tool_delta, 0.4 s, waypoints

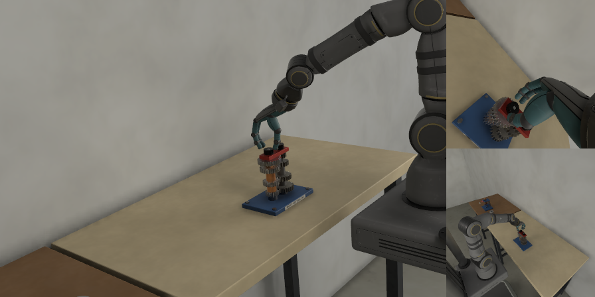R 65 461 1409, 1 100 -1, -77 1 64, 30, tips 13 18 104, 20 61 105, 5 61 105. Base. Camera 624, -3 31 95, 99 11 0

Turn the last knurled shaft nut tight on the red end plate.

R500502499500499425500t500500500i500500500m500500500 B500500500
